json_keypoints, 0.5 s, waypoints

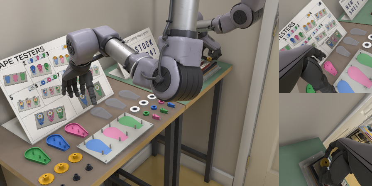R 341 -393 44, 6 5 -100, -82 -57 -7, 11, tips 15 27 108, 22 63 109, 5 45 63, -12 42 56, -28 40 51. L 338 334 167, -19 1 -98, -96 21 19, 96, tips 15 12 123, 26 -105 124, 5 -106 125, -16 -106 122, -40 -102 103. Base. Camera -419 839 708, 61 -60 -51, -71 -70 -2
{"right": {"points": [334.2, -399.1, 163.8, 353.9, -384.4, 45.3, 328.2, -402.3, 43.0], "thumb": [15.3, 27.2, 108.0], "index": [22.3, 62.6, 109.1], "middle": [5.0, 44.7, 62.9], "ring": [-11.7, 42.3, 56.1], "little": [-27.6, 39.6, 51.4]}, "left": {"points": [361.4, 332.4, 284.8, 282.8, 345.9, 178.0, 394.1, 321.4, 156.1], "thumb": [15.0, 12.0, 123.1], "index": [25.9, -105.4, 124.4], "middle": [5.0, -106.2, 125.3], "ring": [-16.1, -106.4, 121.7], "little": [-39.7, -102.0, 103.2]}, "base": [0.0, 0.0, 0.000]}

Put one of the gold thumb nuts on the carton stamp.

{"right": {"points": [339.2, -392.5, 164.1, 351.5, -390.2, 44.3, 331.6, -392.4, 43.9], "thumb": [16.4, 32.0, 106.3], "index": [22.3, 57.9, 107.2], "middle": [5.0, 44.7, 62.8], "ring": [-11.6, 42.3, 56.0], "little": [-27.5, 40.1, 50.9]}, "left": {"points": [361.4, 332.9, 284.9, 282.7, 346.3, 178.1, 393.9, 321.8, 156.1]}}
